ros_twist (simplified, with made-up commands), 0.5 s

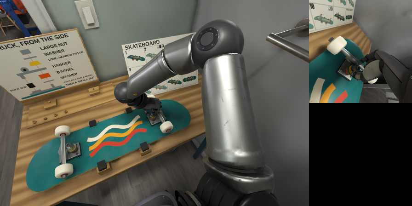R 440 -173 123, 0 0 -100, -11 -99 0, 16, tips 13 20 104, 13 60 105, 5 36 60, -8 34 54. Base. Head -25 52. Camera 119 -33 636, 56 -26 -79, -42 -91 0

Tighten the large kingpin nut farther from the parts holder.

twist: {linear: {x: 0.002, y: 0.000, z: 0.000}, angular: {x: 0.01, y: 0.01, z: 1.93}}
gripper: {position: 0.015}
thumb: {thumb_x: -0.002, thumb_y: 0.000, thumb_z: 0.000}
index: {index_x: 0.000, index_y: 0.000, index_z: 0.000}
middle: {middle_x: 0.000, middle_y: -0.001, middle_z: 0.002}
ring: {ring_x: 0.000, ring_y: 0.000, ring_z: 0.002}
cmd_vel: {linear: {x: 0.000, y: 0.000}, angular: {z: 0.000}}
head: {pan: 0.00, tilt: 0.00}
